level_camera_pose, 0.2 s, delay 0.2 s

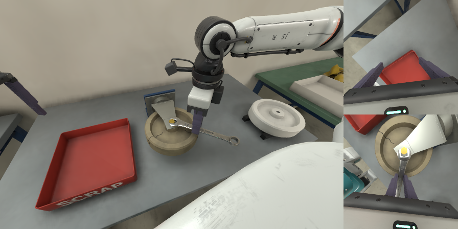R 84 323 259, 2 100 -1, 39 0 92, 20. L -436 277 218, 0 100 0, 13 0 99, 128. Base. Head -29 46. Camera 451, 0 71 70, 100 0 0
R521581315502600499539500592020 L391569304500600500513500599128 B500500500 E500500

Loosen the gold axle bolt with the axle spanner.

R520580320500600500515500599000 L391570305500600500513500599128
